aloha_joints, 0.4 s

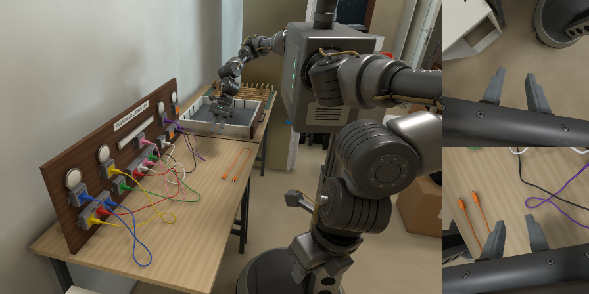R joints 65 67 -96 128 -38 -21 75, 399 -262 978, 26 44 -86, 86 -50 0, 32. L joints 67 124 -83 122 -66 17 29, 160 588 1102, 13 -22 -97, -88 -48 0, 32. Torso joints 886. Base. Camera 298 962 1572, 6 -87 -49, -100 -6 0
[1.175, 2.157, -1.452, 2.129, -1.144, 0.294, 0.515, 0.29, 1.136, 1.161, -1.682, 2.236, -0.671, -0.367, 1.304, 0.29, 0.886, 0.000, 0.000, 0.000]

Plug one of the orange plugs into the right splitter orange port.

[1.175, 2.155, -1.453, 2.128, -1.144, 0.294, 0.515, 0.29, 0.992, 1.005, -1.712, 2.258, -0.562, -0.469, 1.117, 0.29, 0.886, 0.000, 0.000, 0.000]
